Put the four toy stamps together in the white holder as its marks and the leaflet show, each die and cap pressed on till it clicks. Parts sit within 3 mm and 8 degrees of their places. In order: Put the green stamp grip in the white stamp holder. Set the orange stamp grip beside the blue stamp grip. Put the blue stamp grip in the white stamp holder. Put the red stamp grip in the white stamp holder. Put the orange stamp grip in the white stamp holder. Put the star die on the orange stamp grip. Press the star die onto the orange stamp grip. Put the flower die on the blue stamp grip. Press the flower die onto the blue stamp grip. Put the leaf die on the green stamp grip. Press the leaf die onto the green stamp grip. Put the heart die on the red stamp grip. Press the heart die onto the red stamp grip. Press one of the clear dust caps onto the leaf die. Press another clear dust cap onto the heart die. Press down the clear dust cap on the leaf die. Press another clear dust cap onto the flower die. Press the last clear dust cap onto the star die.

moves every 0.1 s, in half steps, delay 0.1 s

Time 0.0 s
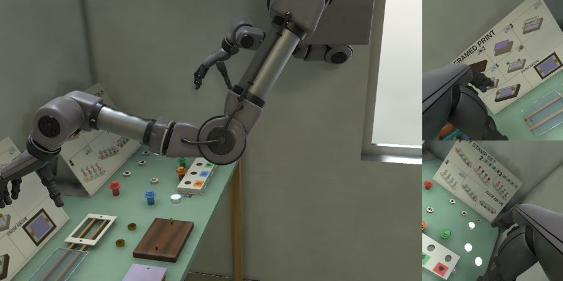C524 R498625649500600500403500526096t515488623i526605624m505606625r484606622l460602603e602593638 L399631471500600500597500474096t515512623i526395624m505394625r484394622l460398603e501596462

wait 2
Lr501511501l500502501
Lr504542494l505524507
Lr505563467l511553495
Lr503550447l512560467
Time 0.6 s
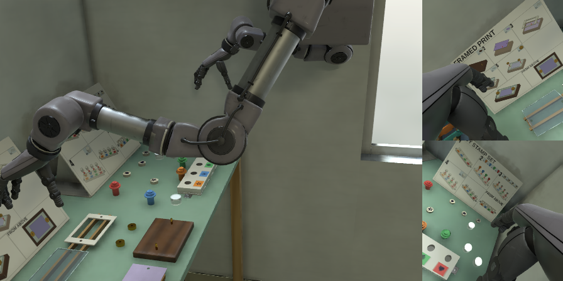C524 R498625649500600500403500526096t515488623i526605624m505606625r484606622l460602603e602593638 L399631471500600500597500474096t515512623i526395624m505394625r485411622l462405606e501596462

Lr501521458l507537454
Lr500503480l501509467
Lr500501494l499498485
Lr500500495l500499494
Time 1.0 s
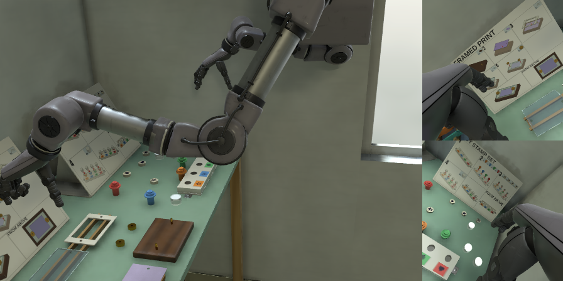C524 R498625649500600500403500526096t515488623i526605624m505606625r484606622l460602603e602593638 L399631471500600500597500474096t515512623i526395624m505394625r489461570l473463564e501596462

R499502490496500501500 L515510508500498500500t500496501i500503501m500504500
R499508476492502503500 L538524519498496498500t500493501i499507501m500507500r500499498
R501512464487504504500 L561538528497492496500t500491501i499510501m500510500l500500499
R502514454485504504500 L575542532497488496500t500490500i499510500m500510500
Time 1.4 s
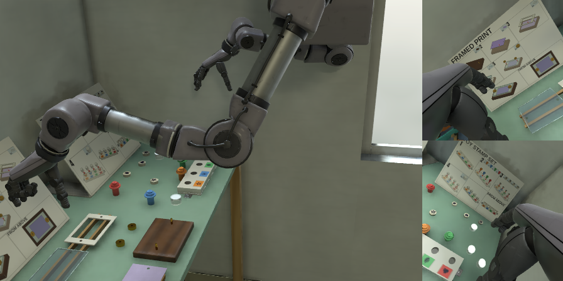C524 R498626646499600496404500527096t515488623i526605624m505606625r484606622l460602603e602594636 L404634474501600499597499476092t515507624i525401626m505399625r489460566l473462560e504599463

R500512450483504506500 L583540533499486496500t500490500i499509500m500511500
R499512445481504506500 L593538532500484496500t500489500i499510500m500511500
R497510443479506507500 L601532527500482496500t500493500i499510500m500511500
R496508439477506507500 L610526522500478498500t500494500i500503500m500505500
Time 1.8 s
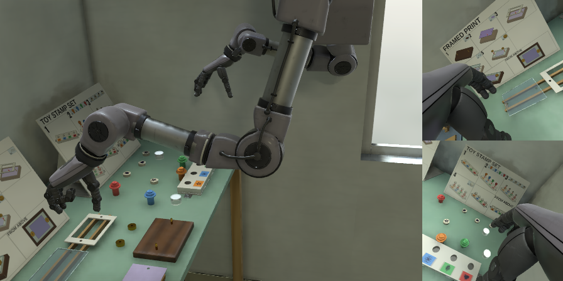C524 R498628636495599486404500529096t515488623i526605624m505606625r484606622l460602603e602599626 L419641480503600498599497485069t515496624i524412626m505411625r489460566l473462559e520606467

R498506439479506507500 L611516514500476498500t500495500i500503500m500504500
R496504439479506507500 L614508508500472498500t500499500i500501500m500501500
R494500439477508509500 L617498501502470500500t500490499i500506499m500506499r500500498l500500499
R493498443477508507500 L616490492502468500500t500499500i500501500m500501500r500499500l500501500
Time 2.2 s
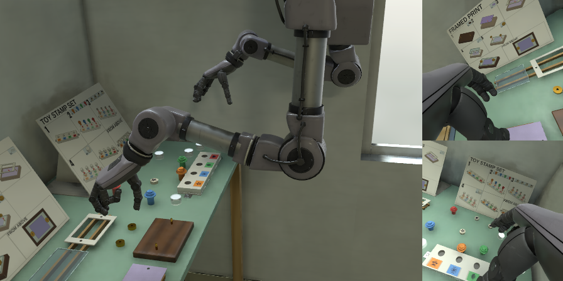C524 R497629622488594469406499535096t515488623i526605624m505606625r484606622l460602603e602605612 L445644483504600500600496505056t515489624i524418626m505418625r489460566l473462559e543611473

R495496447479506507500 L609482485500468500500t500494500i500503500m500503500r500499500l500501500
R492492449481506508500 L603474479500466500500t500503500i500499500m500498500r500500501l500500501
R494492453481508508500 L598470474500466502500t500502500
R493492457483508506500 L591468469500466502500m500498500
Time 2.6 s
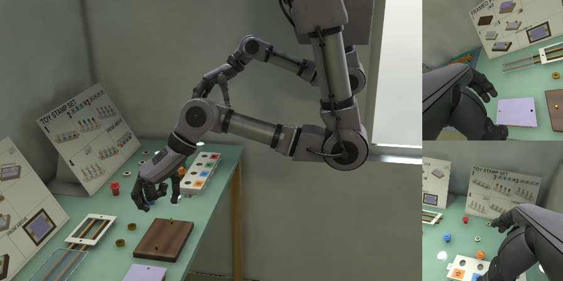C524 R495627610481588456408500539096t515488623i526605624m505606625r484606622l460602603e601607598 L467640480502600501596498529050t515485624i523420625m505420625r489459566l473463560e566609478

R495492463485506506500 L578466470498470502500
R494490469487504504500 L568466472498474502500
R495492479490504503500 L547476480498482500500
R497496490 L521490491498490500500
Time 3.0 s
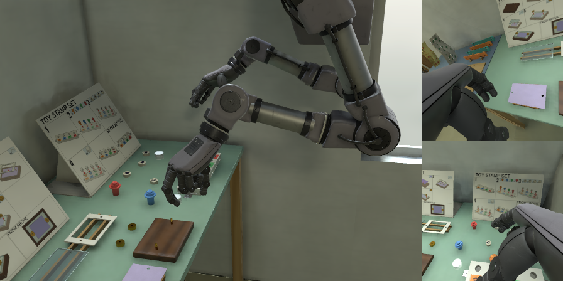C524 R494625602476582448410501543096t515488623i526605624m505606625r484606622l460602603e600608587 L483633474500600501588500548053t515487624i524419625m505419625r489460566l473463560e583603483

L502498498
hold
hold
B500500498
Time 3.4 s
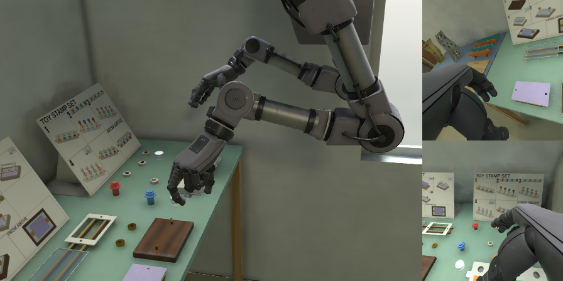C524 R494625602475581447410501544096t515488623i526605624m505606625r484606622l460602603e600608585 L485632473500600500586500550053t515487624i524419625m505419625r489460566l473463560e585602484

B500501492
B501501484
B501502476
B501502468
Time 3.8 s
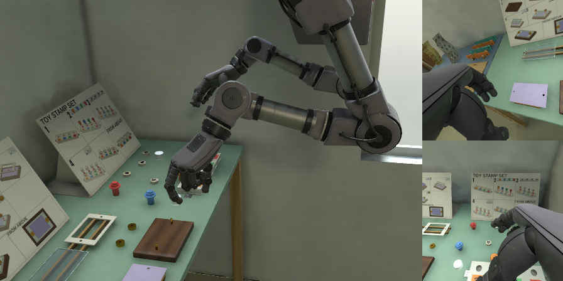C524 R495625604474581448412501547096t515488623i526605624m505606625r484606622l460602603e601608584 L482632476500600500588500548053t515487624i524419625m505419625r489460566l473463560e584602483

B501503460
B502503452
B502504446
B502504439
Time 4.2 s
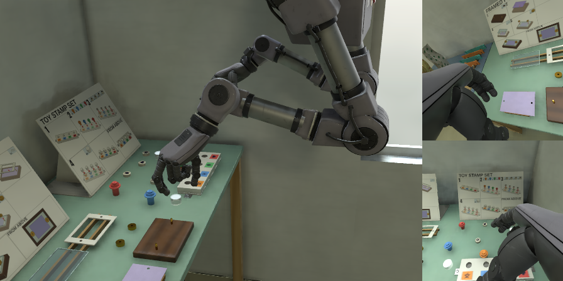C524 R503625611468581451418501557096t515488623i526605624m505606625r484606622l460602603e605608580 L475632486500600499593500537053t515487624i524419625m505419625r489460566l473463560e577602481

B502505433
B503505429
B503505423
B503505420
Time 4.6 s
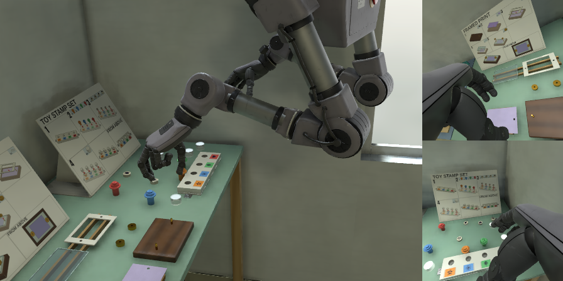C524 R518625621459581459430501572096t515488623i526605624m505606625r484606622l460602603e611608571 L466632503500600499598500518053t515487624i524419625m505419625r489460566l473463560e565602479

B503506416
B503506415
B503506412
B503506413
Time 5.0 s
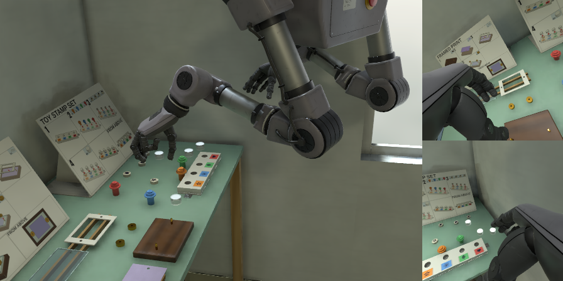C524 R538625629450581470450501586096t515488623i526605624m505606625r484606622l460602603e617608558 L459632527500600499600500494053t515487624i524419625m505419625r489460566l473463560e551602480

B504506411
B504506412
B503506415
B503506416
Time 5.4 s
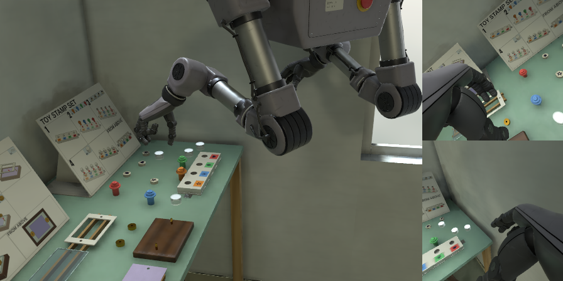C524 R560625632444581483473501596096t515488623i526605624m505606625r484606622l460602603e619608544 L458632553500600499595500469053t515487624i524419625m505419625r489460566l473463560e535602485

B503506420
B503506424
B502505429
B502504434
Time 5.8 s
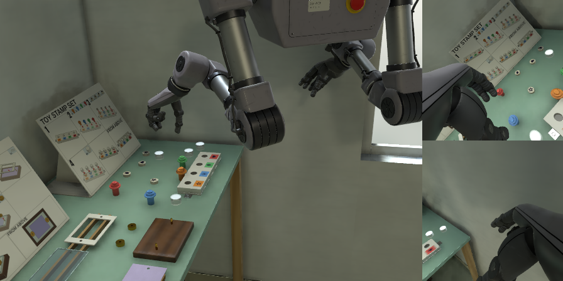C524 R580625630442581496495501600096t515488623i526605624m505606625r484606622l460602603e617608530 L463632576500600499586500449053t515487624i524419625m505419625r489460566l473463560e523602492

B502504441
B502504447
B502503454
B502503460
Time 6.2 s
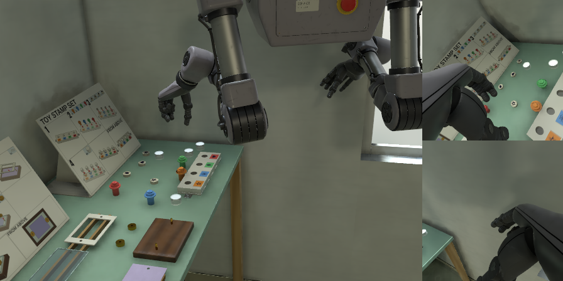C524 R594625625442581506512501599096t515488623i526605624m505606625r484606622l460602603e614608520 L470632591500600500576500435053t515487624i524419625m505419625r489460566l473463560e514602499

B501502469
B500502476
B500501485
hold
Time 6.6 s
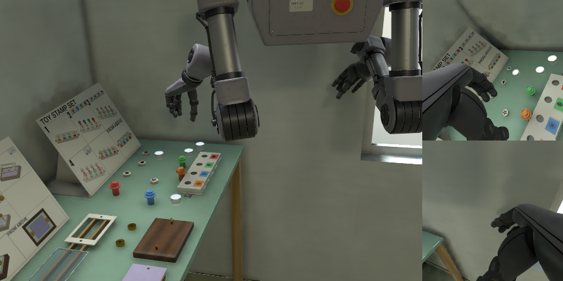C524 R601625622443581511520501598096t515488623i526605624m505606625r484606622l460602603e612608515 L475632599500600500570500429053t515487624i524419625m505419625r489460566l473463560e510602504

hold
hold
hold
hold
hold
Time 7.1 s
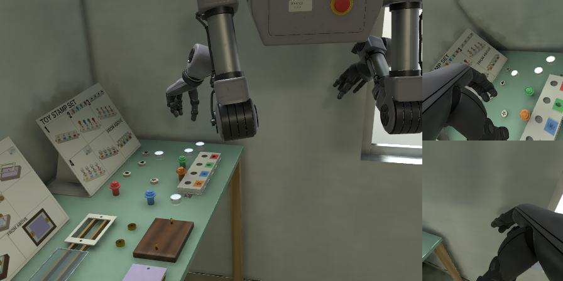C524 R602625622443581511521501598096t515488623i526605624m505606625r484606622l460602603e611608515 L475632599500600500570500428053t515487624i524419625m505419625r489460566l473463560e510602504

R500510500e500510500 L500510500e500510500
R500526500e500526500 L500526500e500526500
R500542500e500540500 L500540500e500540500
R500546500e500544498 L500546500e500544498
R500548500e500544498 L500548500e500544498
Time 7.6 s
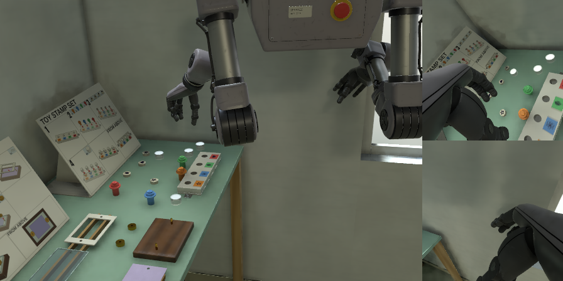C524 R602630622443581511521501598096t515488623i526605624m505606625r484606622l460602603e611612515 L475637599500600500570500428053t515487624i524419625m505419625r489460566l473463560e510606504

R500538498e500544500 L500538500e500544502
R500520500e500528502 L500522500e502528502
R500506500
hold
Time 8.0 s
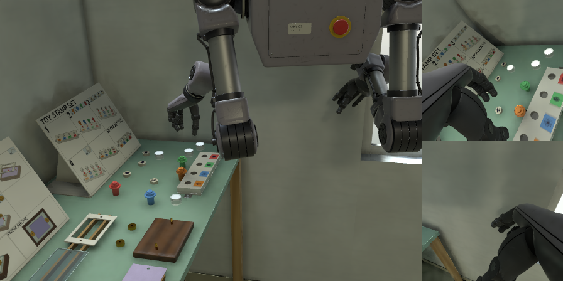C524 R602638622443581511521502598096t515488623i526605624m505606625r484606622l460602603e611620515 L475645599500600500570500428053t515487624i524419625m505419625r489460566l473463560e510615504

hold
hold
L496488520500502500500
L491478541500504500500
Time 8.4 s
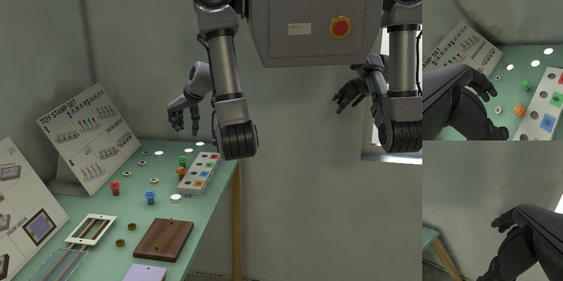C524 R602638622443581511521501598096t515488623i526605624m505606625r484606622l460602603e611620515 L475645599500600500570500428053t515487624i524419625m505419625r489460566l473463560e510614504

L482480576500510500500
L477494600500514500500
L474498614502518500500
L474504612502520500500
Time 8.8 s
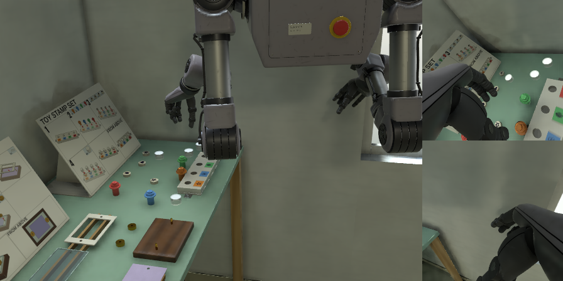C524 R602638622443581511521501598096t515488623i526605624m505606625r484606622l460602603e611620515 L472642613500600500565500424053t515487624i524419625m505419625r489460566l473463560e499621518

L479536588502520500500
L486572561502522500500
L495600528502522500500
L499612508502520500500
